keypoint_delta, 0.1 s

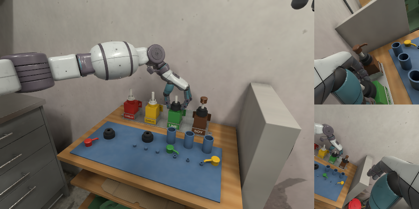R 174 -37 209, 0 100 0, 46 0 89, 119, tips 21 -14 152, 30 130 154, 6 130 155. L 100 355 712, 0 100 0, -99 0 10, 41, tips 22 -24 153, 30 -85 154, 6 -85 154. Camera 472, 1 44 90, 100 -2 0

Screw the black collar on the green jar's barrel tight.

R500500500t500500500i500500500 L500501500517500510482500489t500473494i499517496m501510497
